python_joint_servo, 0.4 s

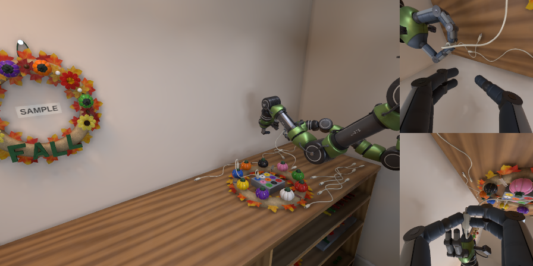R joints -7 11 101 34 -33 -160, 682 -17 191, 45 76 -47, -87 26 -41, 5, tips 0 -12 128, 12 10 129, -12 11 130. L joints -5 38 87 6 -101 -85, 723 56 236, 26 -74 -62, 30 67 -68, 30, tips 0 24 145, 12 -23 146, -12 -23 147. Torso joints 612. Base. Camera -94 1071 630, 81 -49 -31, -53 -85 -3
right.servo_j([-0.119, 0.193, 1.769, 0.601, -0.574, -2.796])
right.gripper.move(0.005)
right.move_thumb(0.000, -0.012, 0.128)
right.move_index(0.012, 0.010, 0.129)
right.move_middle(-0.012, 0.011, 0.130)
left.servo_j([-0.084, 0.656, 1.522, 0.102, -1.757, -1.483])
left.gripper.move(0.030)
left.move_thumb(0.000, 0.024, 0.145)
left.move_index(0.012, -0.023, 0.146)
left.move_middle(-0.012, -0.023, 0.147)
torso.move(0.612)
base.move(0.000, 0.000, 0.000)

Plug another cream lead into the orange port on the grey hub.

right.servo_j([-0.177, 0.198, 1.673, 0.538, -0.444, -2.777])
right.gripper.move(0.000)
right.move_thumb(0.000, -0.004, 0.124)
right.move_index(0.012, 0.005, 0.127)
right.move_middle(-0.012, 0.001, 0.124)
left.servo_j([-0.131, 0.638, 1.495, 0.093, -1.729, -1.468])
left.move_middle(-0.012, -0.023, 0.146)
